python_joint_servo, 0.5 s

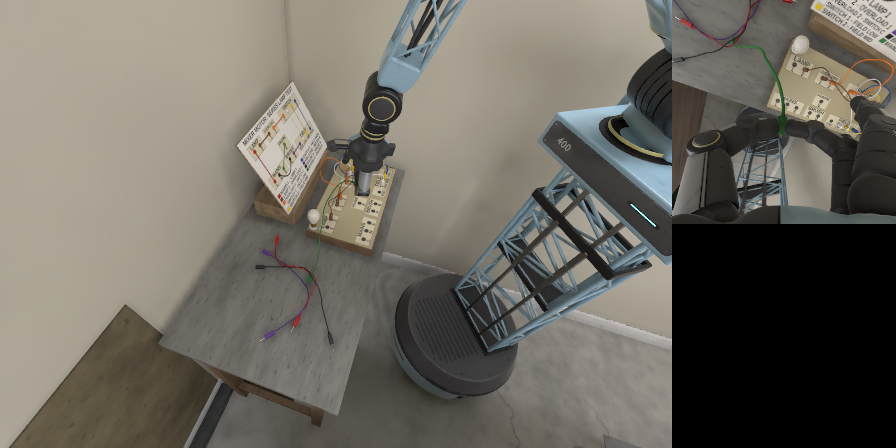R joints 17 42 -7 122 2 11 79, 567 -237 1128, 5 -10 -99, -22 -97 9, 6, tips 0 -18 157, 30 95 176, 0 11 160, -30 94 177. Torso joints 851. Base. Camera 820 333 1732, -20 -58 -79, -96 26 6
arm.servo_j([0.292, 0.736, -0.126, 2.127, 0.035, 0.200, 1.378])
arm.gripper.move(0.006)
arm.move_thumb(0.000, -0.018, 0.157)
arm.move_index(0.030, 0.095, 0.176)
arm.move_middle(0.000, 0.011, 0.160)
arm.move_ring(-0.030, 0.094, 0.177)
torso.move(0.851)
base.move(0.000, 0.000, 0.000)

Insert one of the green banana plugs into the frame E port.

arm.servo_j([0.509, 0.908, -0.040, 2.309, 0.004, -0.552, 1.415])
arm.gripper.move(0.000)
arm.move_thumb(0.000, -0.009, 0.153)
arm.move_middle(0.000, -0.002, 0.153)
arm.move_ring(-0.030, 0.094, 0.176)
